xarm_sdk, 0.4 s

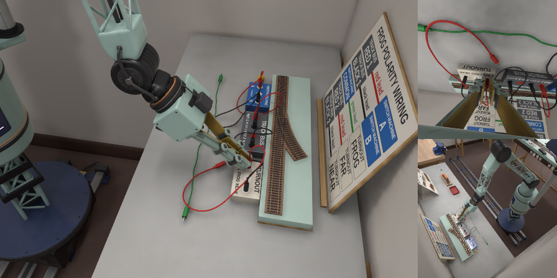R 799 408 915, 56 41 -72, -58 82 2, 10. Base. Camera 1155 -53 1595, -49 48 -73, 70 72 0
arm.set_servo_cartesian([799.3, 407.9, 915.1, 178.6, 44.1, -145.8])
arm.set_gripper_position(50)
base.move(0.0, 0.0, 0.0)

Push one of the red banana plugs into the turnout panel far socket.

arm.set_servo_cartesian([798.6, 408.6, 916.1, 178.7, 43.9, -145.4])
arm.set_gripper_position(114)
